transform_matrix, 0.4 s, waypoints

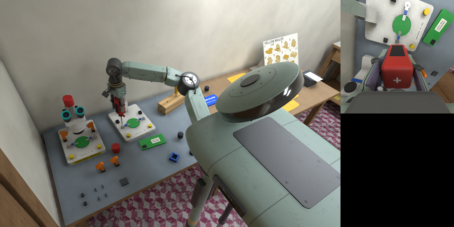R 736 228 200, 0 0 -100, -94 -34 0, 41. Base. Camera -162 492 1036, 60 -40 -69, -50 -86 6
matrix: 0.340 -0.941 -0.002 0.736 -0.941 -0.340 0.000 0.228 0.000 0.002 -1.000 0.200; gripper: 0.041
base: 0.000 0.000 0.000

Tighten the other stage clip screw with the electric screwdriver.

matrix: 0.340 -0.941 0.001 0.736 -0.941 -0.340 -0.003 0.226 0.003 0.000 -1.000 0.197; gripper: 0.032
base: -0.001 0.000 0.000
